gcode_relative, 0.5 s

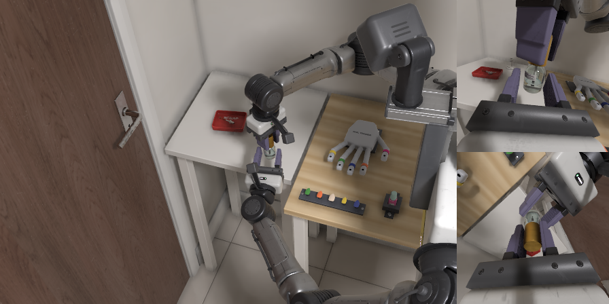R 493 -268 945, 0 0 -100, 52 85 0, 26. L 491 -260 894, 7 -97 21, -100 -7 0, 44. Base. Camera 166 752 2131, 27 -61 -75, -95 -29 -11

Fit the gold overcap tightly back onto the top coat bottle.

T1 G91 G1 X11.0 Y-39.0 Z8.8 A0.0 B0.0 C0.0 S0.0
T2 G91 G1 X-2.6 Y31.5 Z0.2 A0.0 B0.0 C0.0 S59.8
